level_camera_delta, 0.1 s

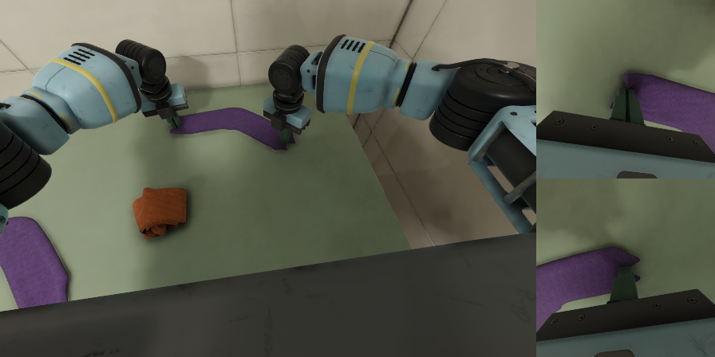R 46 467 420, 0 100 1, 80 0 -60, 0. L -274 465 485, -5 98 18, 95 0 31, 3. Base. Head -8 58. Camera 1281, 0 85 53, 100 0 0

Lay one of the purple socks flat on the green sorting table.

R500494500500500500500 L500504500500500500498 E500500
